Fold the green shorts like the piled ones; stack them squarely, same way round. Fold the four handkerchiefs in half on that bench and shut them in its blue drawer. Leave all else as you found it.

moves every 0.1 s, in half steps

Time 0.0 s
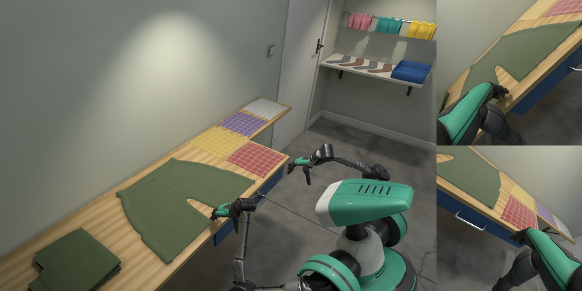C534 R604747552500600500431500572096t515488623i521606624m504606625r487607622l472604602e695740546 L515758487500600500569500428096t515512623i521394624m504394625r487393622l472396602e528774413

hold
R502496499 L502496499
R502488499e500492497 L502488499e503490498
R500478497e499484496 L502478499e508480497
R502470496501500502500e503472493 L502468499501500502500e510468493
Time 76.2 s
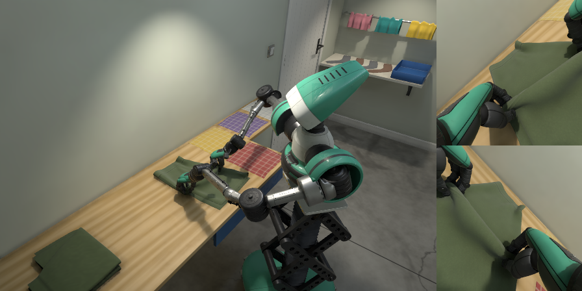C534 R503761584500600500409500541003t515535624i522553626m503553625r487549623l473549609e569680640 L470760542500600500574500433003t517457624i523439625m504439625r488445621l473413610e537702457

R500480500 L500482498
R500472500 L500472498
R500468500 L500466500
R500466500 L500464500
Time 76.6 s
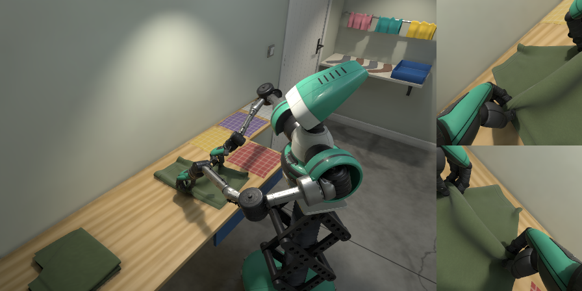C534 R503756584500600500409500541003t515534624i522553626m503553625r487549623l473549609e570677640 L470756542500600500574500433003t517457624i523439625m503440625r488445621l473413610e536700456

R500466500500502500500 L500466500
R500466498 L500466500
R500466498 L502466500
R500466500500500498500 L502466500
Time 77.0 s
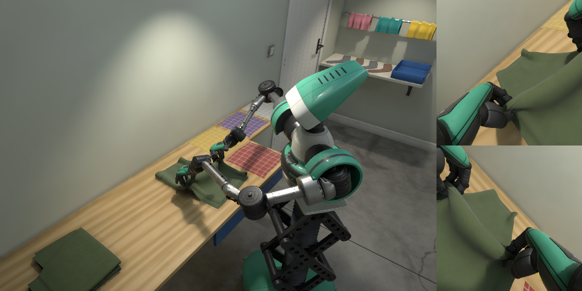C534 R503749584500600500409500542003t515534624i522553626m503553625r487549623l473549609e571673641 L470748542500600500574500433003t517457624i523439625m503440625r488445621l473413610e535697455

R500466500 L502466502
R500468500 L502468502
R500474500 L500472502498500500500
R498480500 L500480500
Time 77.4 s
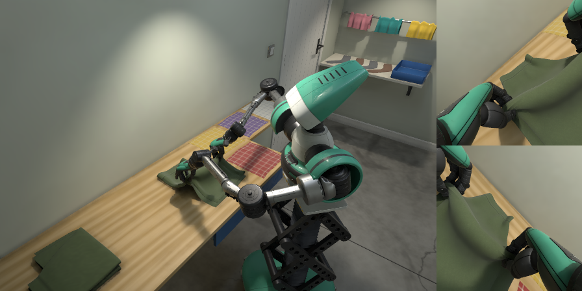C534 R503743584501600500409501542003t515534624i522553626m503553625r487549623l473549609e572670641 L470743542500600500574500433003t517457624i523439625m503440625r488445621l473413610e534695454

R498486500 L500486500
L500492500
hold
hold
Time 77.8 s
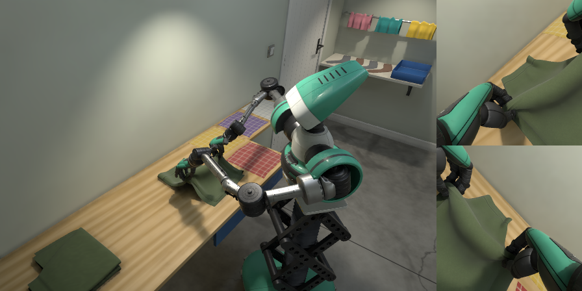C534 R502741584501600500409501541003t515534624i522553626m503553625r487549623l473549609e573670641 L470740542500600499574499433003t517457624i523439625m503440625r488445621l473413610e534694455

hold
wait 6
R498490500 L500492498500498498500
R496482500 L500484498
R494472500 L498472498502498500500
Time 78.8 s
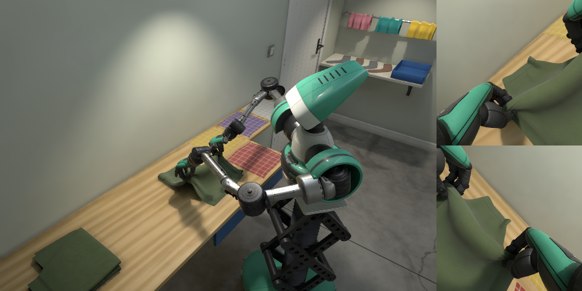C534 R502738584501600500409501542003t515534624i522553626m503553625r487549623l473549609e573669641 L470738542501600499575499434003t517457624i523439625m503440625r488445621l473413610e534693455

R494464500500498500500 L496464498502498502500e494480494
R492454500 L494456496500496500500
R492452500500496500500 L496452494500496500500
R488450500 L496450494500494500500
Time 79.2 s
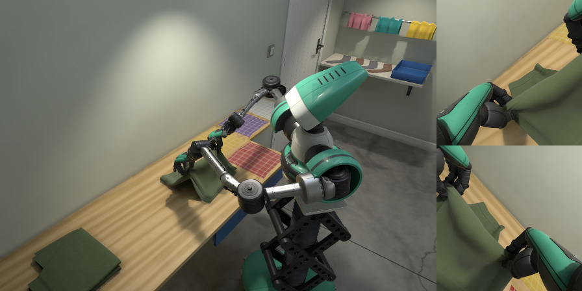C534 R500730584501600500408501540003t515534624i522553626m503553625r487549623l473549609e574667641 L469729541500600500577500436003t517457624i523439625m503440625r488445621l473413610e533689454

R486450500500498500500 L494452494500494500500
R484452498500496500500 L494452494500496500500
R482454500500496502500 L494454492502496500500
R480454500500494502500 L494454490502494500500
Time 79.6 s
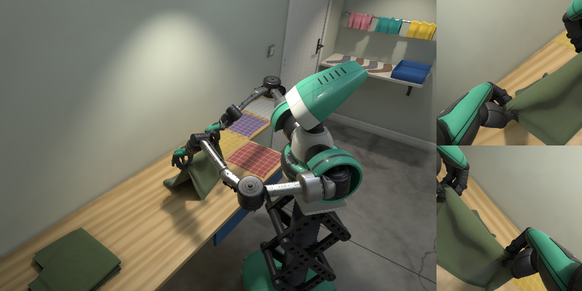C534 R496720584500600500407500538003t515534624i522553626m503553625r487549623l473549609e574667641 L468720540500600501579500439003t517457624i523439625m503439625r488445621l473413610e532685454

R478452500500494502500 L494454490502492502500
R474452498500492502500 L494454488500492502500
R472454500500492504500 L494452486500492502500
R470456500502492504500 L494452486502492502500e500472490
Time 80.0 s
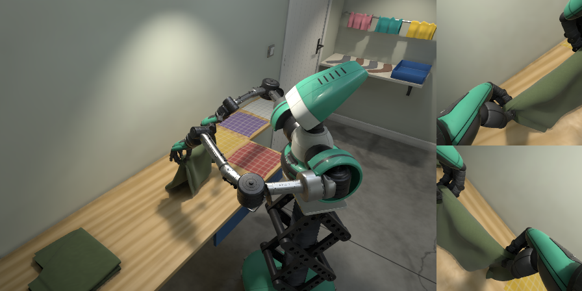C534 R491710584498600500405498532003t515534624i522553626m503553625r487549623l473549609e571670641 L466710538499600501582502443003t517457624i523439625m503439625r488444621l473413610e532681453

R468456498502492504500 L494456486502492502500
R466458496500492502500 L494460484502492502500
R466464496500492502500 L494462484502492502500
R466468496502492504500 L494466484502492504500
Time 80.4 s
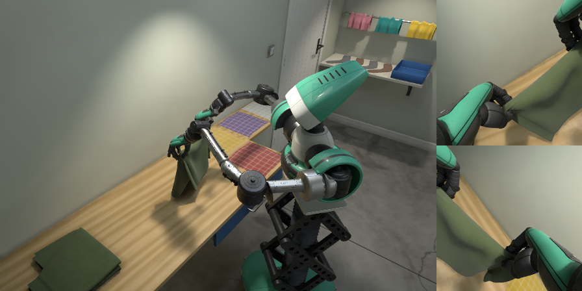C534 R484702583496600501404496527003t515534624i522553626m503553625r487549623l473549609e564677639 L465702534497600503585504448003t516457623i523439625m503439625r488444621l473413610e532676451

R464472496502490506500 L494472484502490504500
R462474494502490506500 L494474482502490506500
R462476492502488508500 L494476482502490506500
R458478488500488508500 L494478480502490506500
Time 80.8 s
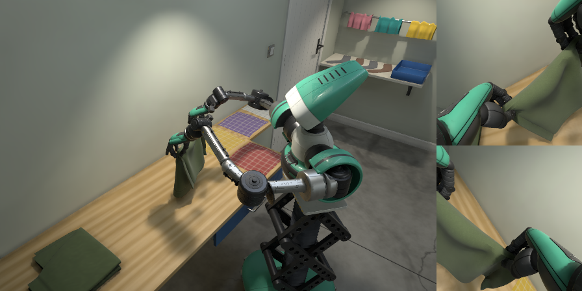C534 R475697582492600501402492519003t516535624i522553626m503553625r487549623l473549609e557683636 L463698531493600504589508455003t516456623i523439625m503439625r488444621l473413610e532675448

R456480486500488508500t505541478 L494480480502488506500
R454482486502488508500 L494482480504488508500
R454482486502488508500 L494482480504488508500
R454484482500488508500 L494484480502490506500
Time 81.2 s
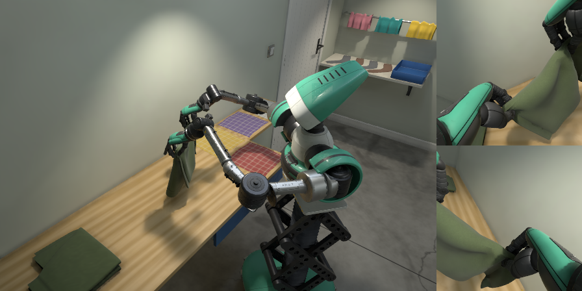C534 R465694579487599501401487510003t516535624i522553627m503553625r487549623l473549609e550688631 L462694527487599506592514463002t516456623i523439626m503439625r488444621l473413610e533674445

R452486482500488510500 L494486478502490506500
R454488480502488510500 L494488480502488506500
R456490480502488508500 L496490480502488508500
R456492478500488510500i496472486 L496492482502488508500
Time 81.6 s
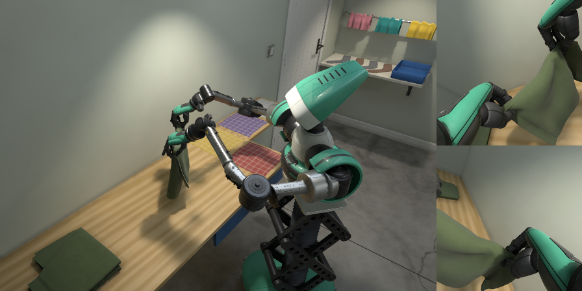C534 R455692575481598500402481502003t516535624i522553627m503553625r487549623l473549609e543690626 L460692523482598506594519470002t516456623i523439626m503439625r488444621l473413610e534674442

R458494478498486512500 L496496482502488510500
R460494478498486512500 L494496484502486510500
R460496478498486512500e488504488 L496496484502486512500e504496486
R460496476498484514500 L496496484502486512500
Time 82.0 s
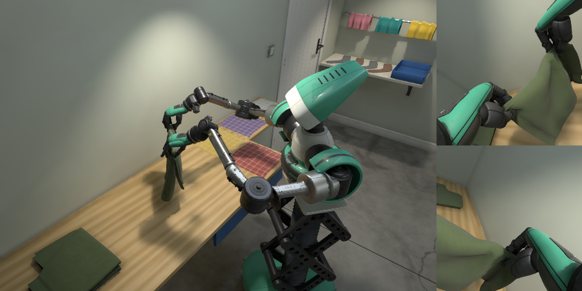C534 R446691570474596497404474492003t517535624i522554627m503553625r487548622l473549609e539692622 L459691519474596505594527480002t516456623i523438626m503439625r488444621l473413610e534674439

R460496476498484514500m502488494 L496496484502486512500
R460496474498484514500 L496496484502486512500
R460498474498486512500 L496496486502486512500
R460498472498486512500 L496498486502486512500
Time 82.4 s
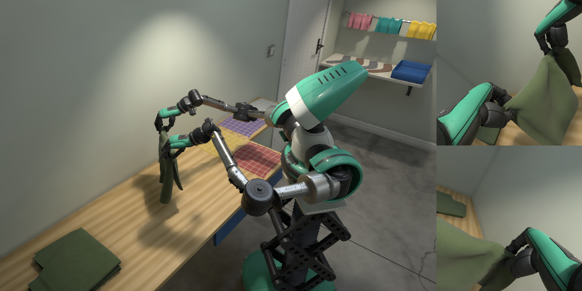C534 R437691564466594492408465482003t518535624i522554627m506553625r487548622l473549609e536694618 L457691516465594504593535490002t515456623i523438626m503439625r488444621l473413610e535674437

R462498472498486514500 L496498486502486512500
R466498472498486512500 L496498486500486510500
R470498476498488510500 L498498490500488510500
R478496482498492508500 L498498492502492508500
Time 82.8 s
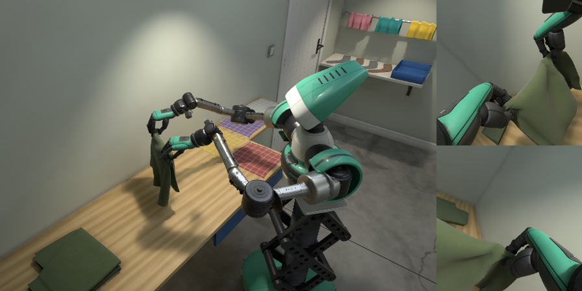C534 R431690559461591488412459475003t518535624i522554627m506553625r487548622l473549609e533695614 L456691514459591501591541498002t515456623i523438626m503439625r488444621l473413610e535675436

R486498486498494506500 L500500494502494506500
R494498492
R498498498500498502500 L502498500
R500498500500500502500
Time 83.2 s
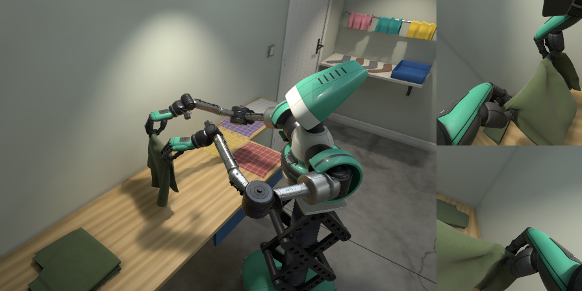C534 R428690557459590486414457472003t518535624i522554627m506553625r487548622l473549609e532696612 L456691513456590501590544500002t515456623i523438626m503439625r488444621l473413610e535675436

hold
R502498500
hold
hold
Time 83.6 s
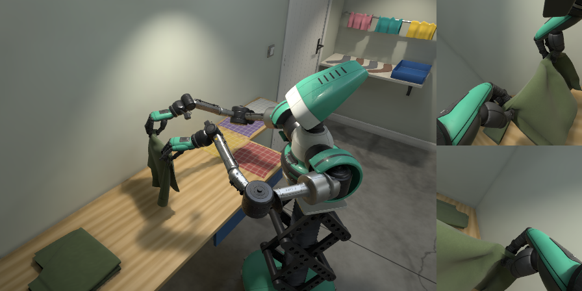C534 R428690557459590486414456473003t518535624i522554627m506553625r487548622l473549609e532696613 L456691513457590501590543500002t515456623i523438626m503439625r488444621l473413610e535675436

hold
R502496500
L502498498
hold
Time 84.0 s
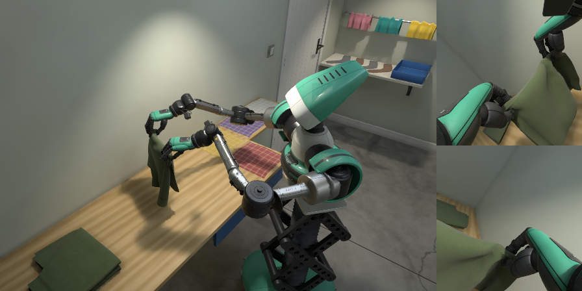C534 R429690557459590486414456473003t518535624i522554627m506553625r487548622l473549609e532696613 L456691513457590501590543500002t515456623i523438626m503439625r488444621l473413610e535675436

R502498500
L502498500
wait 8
B503502503
B509506510
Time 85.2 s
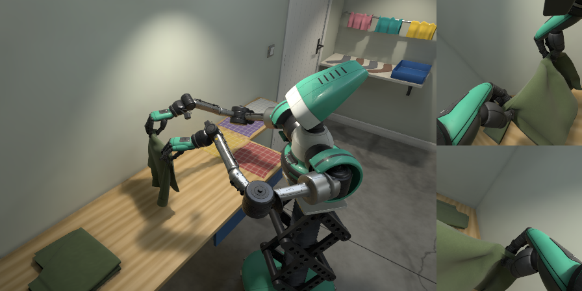C534 R428690557459590486414456472003t518535624i522554627m506553625r487548622l473549609e531696612 L456690512456590500590544500002t515456623i523438626m503439625r488444621l473413610e535675435

B518512519
B525517526
B530521531
B533523535
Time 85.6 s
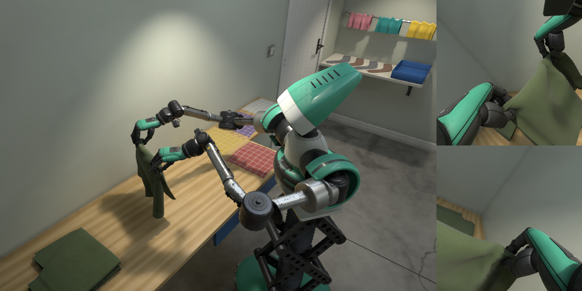C534 R416690533460590483417456465003t518535624i522554627m506553625r488548622l473549609e517696599 L447691491457590497590543508002t515456623i523438626m503439625r488444621l473413610e533675423

B534524537
Rm499488494 B533524535
B529521532
B525517527
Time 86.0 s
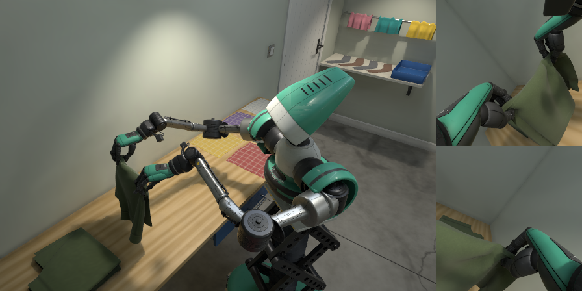C534 R404690502462590479421457457003t519535624i522554627m506552626r488548622l473549609e498696578 L439691464457590493589543517002t515456623i523439626m503438625r488444621l473413610e531675405

B518513520
B511508511
hold
B503500502
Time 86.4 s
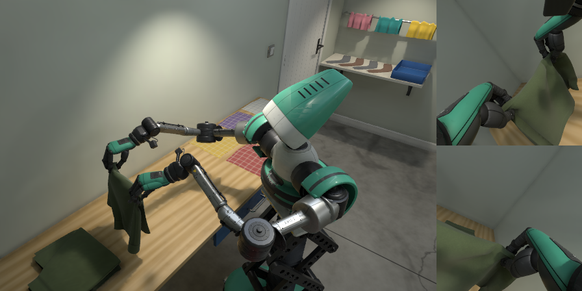C534 R401690493462590478422457455003t519535624i522554627m506552626r488548622l473549609e491696570 L437691455458590492588543519002t515456623i524439626m503438625r488444621l473413610e531675398

B505500502
B507501503
B508501504
B509501505
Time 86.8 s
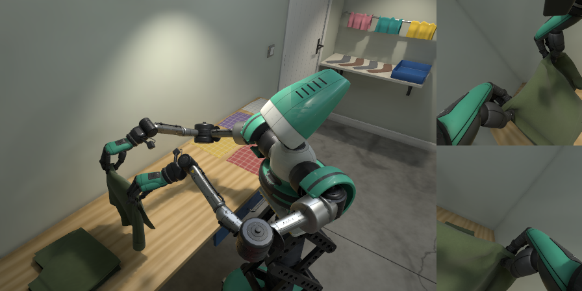C534 R398690490463590478422457454003t519535624i522554627m506552626r488548622l473549609e488696568 L435691453458590491588543520002t515456623i524439626m503438625r488444621l473413610e529675396

B510501505
B509501505
B507501504
B504501502
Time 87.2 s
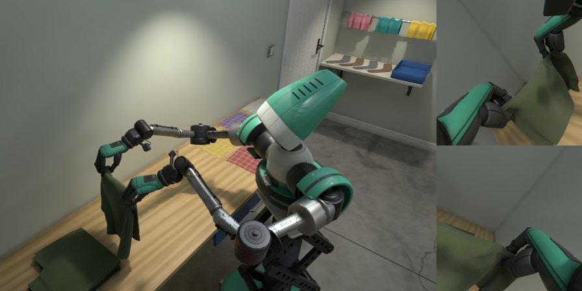C534 R395690487463590477423456453002t519535624i522554627m506552626r488548622l473549609e483696565 L432691450458590491588543521002t515456623i524439626m503438625r488444621l473413610e528675394

hold
hold
B501500501
hold
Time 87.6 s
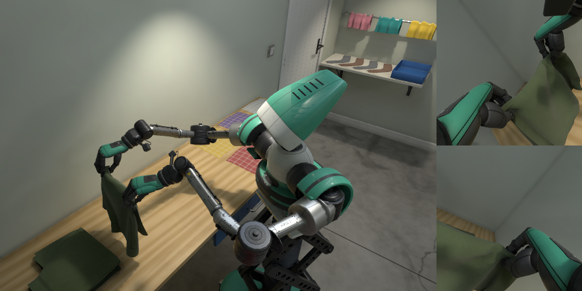C534 R395690486463590477423456453002t519535624i522554627m506552626r488548622l473549609e483696564 L432690450457590490587544521002t515456623i524439626m503438625r488444621l473413610e527675393

hold
B502500501
hold
B502500501
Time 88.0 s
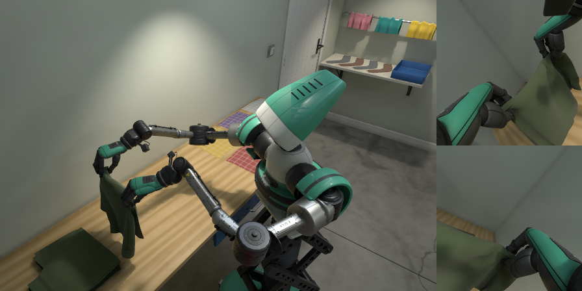C534 R394690485463590477423456453002t519535624i522554627m506552626r488548622l473549609e482696564 L431691449458590490587543521002t515456623i524439626m503438625r488444621l473413610e527675393

B502500501
B504501502
B504501502
B504500502
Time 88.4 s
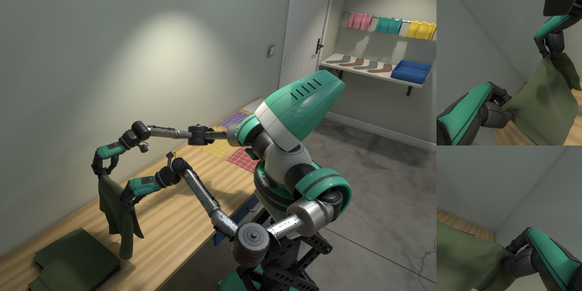C534 R393690484463590477423456453002t519535624i522554627m506552626r488548622l473549609e481696563 L430691447458590490587543522002t515456623i524439626m503438625r488444621l473413610e526675392

B504500502
B504501502
B504501502
B504500503
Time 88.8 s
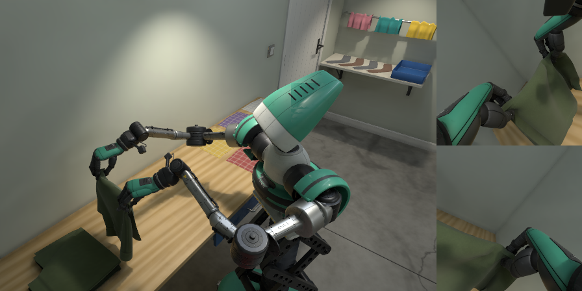C534 R392690482463590477424456452002t519535624i522554627m506552626r488548622l473549609e479696561 L429690446458590490587544522002t515456623i524439626m503438625r488444621l473413610e525675391

B505500503
B505501503
B506501503
B494499496
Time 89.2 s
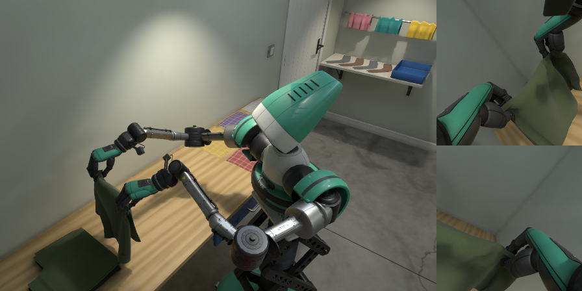C534 R391689479463590476424456452002t519535624i522554627m506552626r488548622l473549609e476696560 L429690443457590490587544523002t515456623i524439626m503438625r488444621l473413610e524675389

B486497491
B488497493
hold
hold
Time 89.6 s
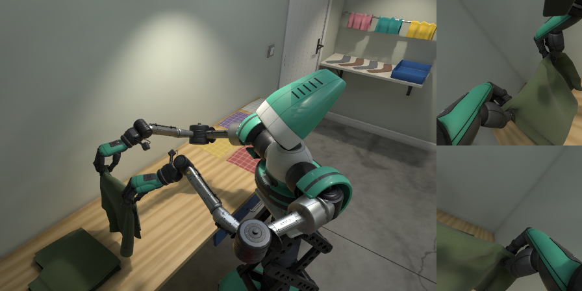C534 R395689487462590476423456453002t519535624i522554627m506552626r488548622l473549609e481696564 L432689450457590490587544521002t515456623i524439626m503438625r488444621l473413610e526675393

hold
hold
hold
hold
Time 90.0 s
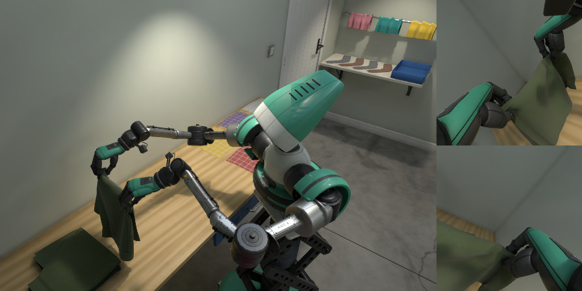C534 R393690484463590477423457453002t519535624i522554627m506552626r488548622l473549609e480696563 L430691448458590490587543522002t515456623i524439626m503438625r488444621l473413610e526675392

hold
hold
hold
hold
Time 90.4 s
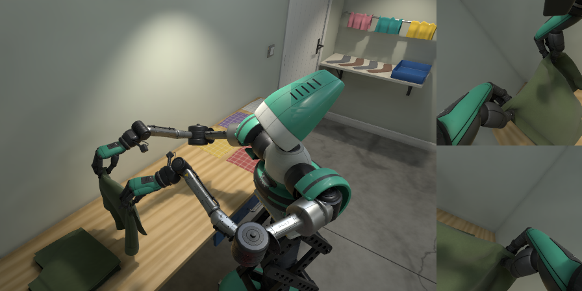C534 R393690485463590477423456453002t519535624i522554627m506552626r488548622l473549609e481696563 L430691448458590490587543522002t515456623i524439626m503438625r488444621l473413610e526675392

hold
hold
hold
hold
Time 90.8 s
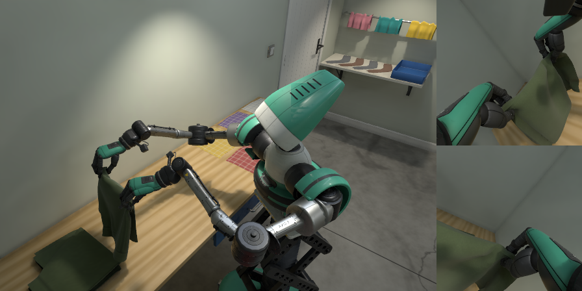C534 R393690485463590477423456453002t519535624i522554627m506552626r488548622l473549609e481696563 L431690448458590490587544522002t515456623i524439626m503438625r488444621l473413610e526675392

hold
B497500499
B495499497
B494499497
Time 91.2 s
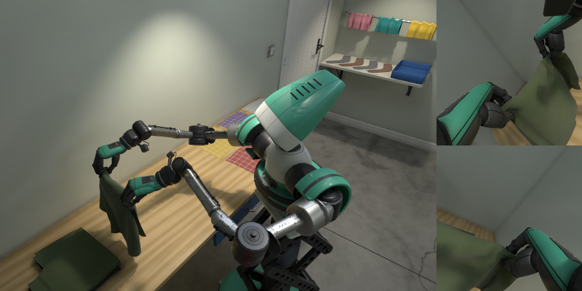C534 R394690486463590477423457453002t519535624i522554627m506552626r488548622l473549609e482696564 L431691450458590491588543521002t515456623i524439626m503438625r488444621l473413610e527675393

B496499498
B501500501
hold
hold
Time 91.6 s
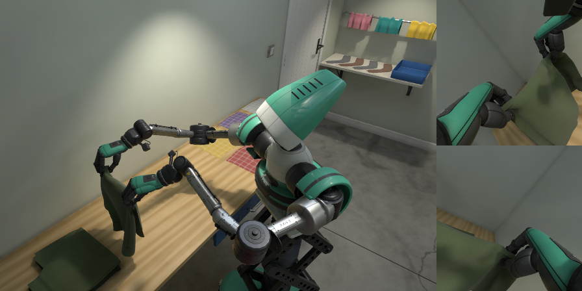C534 R395690487463590477423456453002t519535624i522554627m506552626r488548622l473549609e482696565 L432690450457590490587544521002t515456623i524439626m503438625r488444621l473413610e527675393

E499499
E489487
E474467
R502498500 E463452
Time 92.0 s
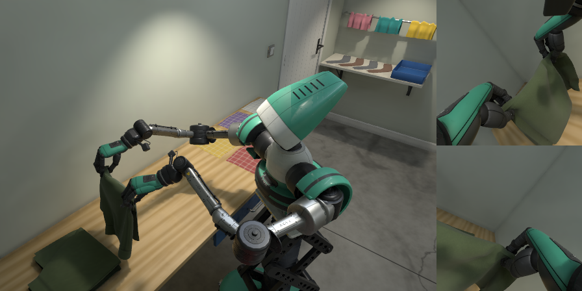C534 R395690487463590477423456453002t519535624i522554627m506552626r488548622l473549609e482696564 L432690450457590490587544521002t515456623i524439626m503438625r488444621l473413610e527675393

E467455
hold
hold
hold
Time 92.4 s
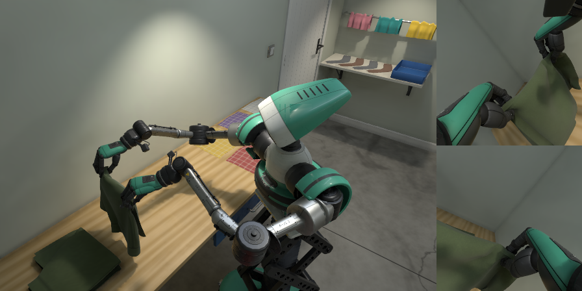C534 R394690486463590477423456453002t519535624i522554627m506552626r488548622l473549609e482696564 L431691450458590491588543521002t515456623i524439626m503438625r488444621l473413610e527675393

hold
hold
hold
hold
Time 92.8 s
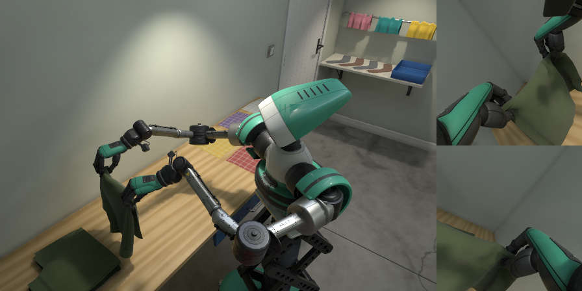C534 R394690486463590477423456453002t519535624i522554627m506552626r488548622l473549609e482696564 L431691450458590490587543521002t515456623i524439626m503438625r488444621l473413610e527675393

hold
hold
hold
hold
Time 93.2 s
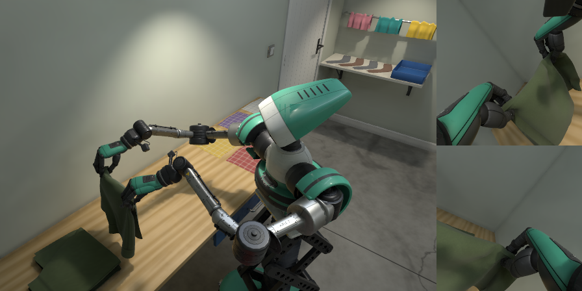C534 R394690486463590477423456453002t519535624i522554627m506552626r488548622l473549609e482696564 L431691450458590490587543521002t515456623i524439626m503438625r488444621l473413610e527675393

hold
hold
hold
hold
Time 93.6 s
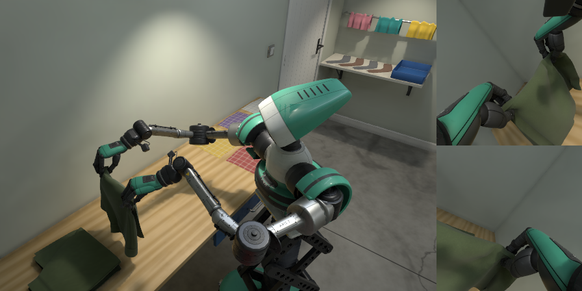C534 R394690486463590477423456453002t519535624i522554627m506552626r488548622l473549609e482696564 L431691450458590490587543521002t515456623i524439626m503438625r488444621l473413610e527675393

hold
hold
hold
hold
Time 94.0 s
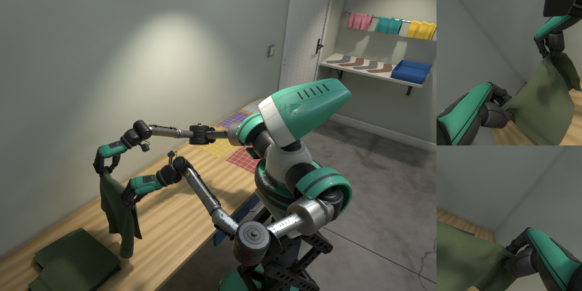C534 R394690486463590477423456453002t519535624i522554627m506552626r488548622l473549609e482696564 L431691450458590490587543521002t515456623i524439626m503438625r488444621l473413610e527675393

hold
hold
hold
hold
